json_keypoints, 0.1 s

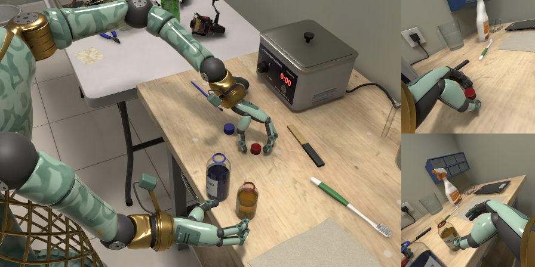R 538 35 75, 33 88 -35, 94 -35 0, 53, tips 12 7 104, 18 72 105, 4 73 105. L 534 270 15, 17 -44 -88, -94 -34 -1, 36, tips 13 -16 105, 20 -63 105, 5 -65 104. Camera 630 -376 675, -24 68 -69, 94 33 0
{"right": {"points": [498.6, -70.5, 116.7, 503.6, 47.7, 75.1, 571.7, 22.5, 75.2], "thumb": [12.3, 6.9, 104.3], "index": [17.7, 71.8, 105.1], "middle": [3.6, 72.6, 105.3]}, "left": {"points": [514.3, 322.8, 120.6, 508.0, 260.2, 14.7, 560.3, 279.1, 15.0], "thumb": [12.7, -15.5, 104.6], "index": [20.0, -62.9, 104.9], "middle": [5.0, -64.7, 104.3]}}

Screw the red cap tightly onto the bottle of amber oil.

{"right": {"points": [500.2, -70.1, 115.8, 505.1, 48.1, 74.1, 573.3, 22.9, 74.2], "thumb": [12.6, 6.2, 104.4], "index": [17.7, 72.4, 105.1], "middle": [3.5, 72.3, 105.2]}, "left": {"points": [522.5, 307.7, 131.0, 507.6, 259.9, 17.9, 563.8, 280.2, 17.7], "thumb": [12.7, -14.6, 104.5], "index": [20.0, -62.5, 104.9], "middle": [4.5, -71.9, 105.9]}}
